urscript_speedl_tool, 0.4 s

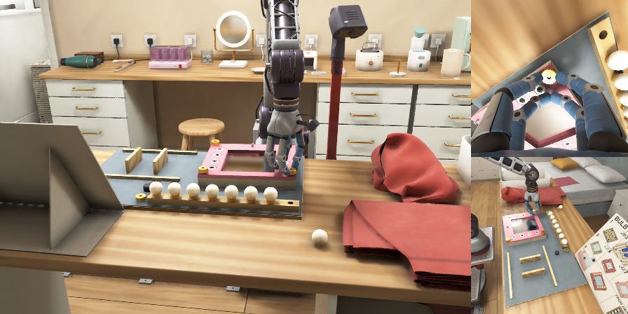R 116 444 1049, 0 100 0, -64 0 -77, 18, tips 18 -17 146, 18 17 146, -18 7 143, -18 -4 143. Base. Camera 1314, -1 37 93, 100 2 0

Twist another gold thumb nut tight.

speedl(in_tool([0.015, -0.038, 0.000, -0.01, 0.00, 2.13]), a=5)
rq_move(249)
set_thumb([0.000, 0.000, 0.000])
set_index([0.000, 0.000, -0.002])
set_middle([0.000, 0.000, 0.000])
set_ring([0.000, 0.000, 0.000])
set_base([0.000, 0.000, 0.000])
